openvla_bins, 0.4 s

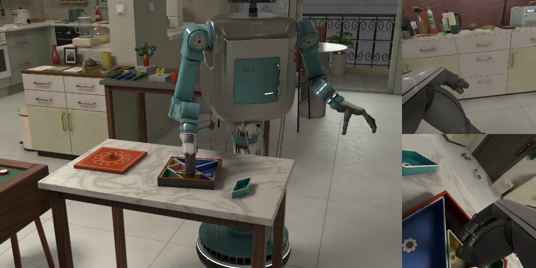R -38 135 1569, -3 95 31, -6 31 -95, 7, tips 15 34 124, 24 56 125, 7 54 126. L 637 -14 1772, 6 94 -33, -99 11 12, 96, tips 15 12 123, 21 -106 124, 4 -106 125. Base. Camera 668, -1 -95 -32

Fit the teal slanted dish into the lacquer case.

139 104 112 129 119 125 74 128 125 128 128 134 128 127 135 128 128 128 128 128 128 128 255 128 128 128 128 128 128 128 128 128 128 128 128
